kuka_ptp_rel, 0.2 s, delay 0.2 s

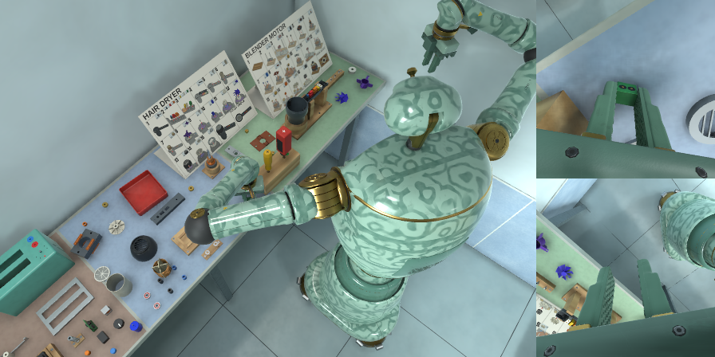R joints 133 59 -94 113 -113 134 -82, 399 -278 1162, 0 0 -100, -100 1 0, 25. L joints 50 88 -72 129 91 -81 -125, 315 388 822, 0 1 -100, 22 98 1, 19. Torso joints 296. Base. Camera -308 484 2029, 49 -13 -86, -33 -94 -4

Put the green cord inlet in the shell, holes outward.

L: PTP_REL {A1 1.95, A2 2.04, A3 2.31, A4 2.21, A5 4.82, A6 -3.43, A7 0.54}
L: GRIP(15.2)
